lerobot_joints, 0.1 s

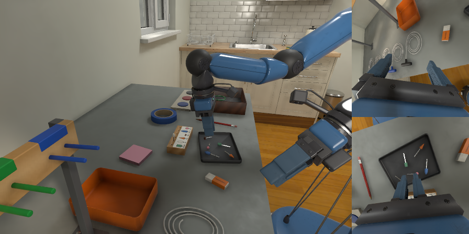R joints -25 53 48 4 -112 36, 605 50 68, -21 -2 -98, 16 99 -5, 18. L joints 16 -3 139 0 -87 121, 497 336 138, 72 20 -66, -41 -65 -64, 94. Torso joints 635. Camera 642 657 409, 11 -89 -44, -99 -13 0
{"right_j1.pos": -25.3, "right_j2.pos": 53.5, "right_j3.pos": 47.6, "right_j4.pos": 4.4, "right_j5.pos": -112.3, "right_j6.pos": 35.9, "right_grip.pos": 19, "left_j1.pos": 16.3, "left_j2.pos": -3.0, "left_j3.pos": 138.7, "left_j4.pos": 0.4, "left_j5.pos": -87.3, "left_j6.pos": 120.8, "left_grip.pos": 100, "t1.pos": 635.1}

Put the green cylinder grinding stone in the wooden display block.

{"right_j1.pos": -23.5, "right_j2.pos": 59.0, "right_j3.pos": 34.3, "right_j4.pos": 9.8, "right_j5.pos": -112.5, "right_j6.pos": 34.3, "right_grip.pos": 19, "left_j1.pos": 16.3, "left_j2.pos": -2.9, "left_j3.pos": 138.7, "left_j4.pos": 0.3, "left_j5.pos": -87.3, "left_j6.pos": 120.8, "left_grip.pos": 100, "t1.pos": 635.0}
